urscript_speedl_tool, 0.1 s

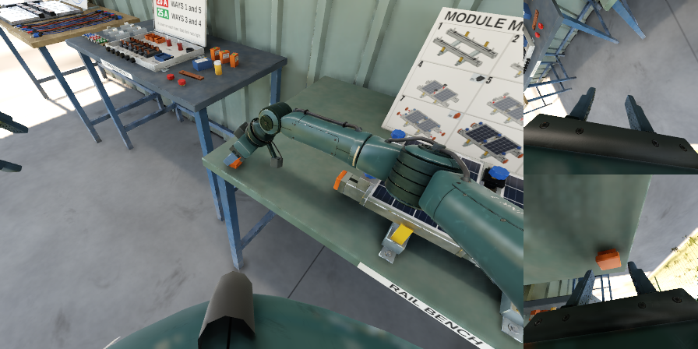R -77 462 531, -52 79 33, -52 1 -86, 60. L -390 240 293, -5 86 51, 6 51 -86, 54. Base. Head -6 46. Camera 505, 0 72 70, 100 0 0

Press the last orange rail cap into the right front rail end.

speedl(in_tool([0.012, 0.001, 0.039, 0.00, 0.00, 0.00]), a=5) # right
rq_move(117) # right
speedl(in_tool([0.000, 0.000, 0.000, 0.00, 0.00, 0.00]), a=5) # left
rq_move(130) # left
set_base([0.000, 0.000, 0.00])
set_head([0.00, 0.00])
